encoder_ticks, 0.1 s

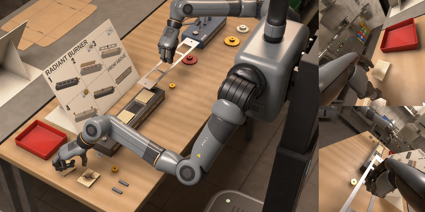R joints 29 60 -31 111 93 -72 -47, 510 -177 949, 0 0 -100, 5 100 0, 6, tips 17 35 123, 24 58 125, 6 57 124, -14 43 56. L joints 8 31 -3 93 5 -72 47, 578 447 867, 1 -1 -100, -79 -62 0, 66, tips 16 -5 123, 27 -88 125, 6 -88 124, -13 -41 66. Torso joints 708. Camera -265 1338 2277, 35 -64 -69, -88 -48 0
2380,2730,1694,3308,3111,1233,1510,6,17,35,123,24,58,125,6,57,124,-14,43,56,2137,2398,2012,3110,2109,1229,2588,66,16,-5,123,27,-88,125,6,-88,124,-13,-41,66,708

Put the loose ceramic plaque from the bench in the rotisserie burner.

2380,2731,1695,3310,3112,1233,1512,0,20,64,110,23,42,118,6,41,114,-14,43,56,2192,2367,2002,3047,2038,1186,2683,66,16,-5,123,27,-89,125,6,-88,124,-13,-41,66,708
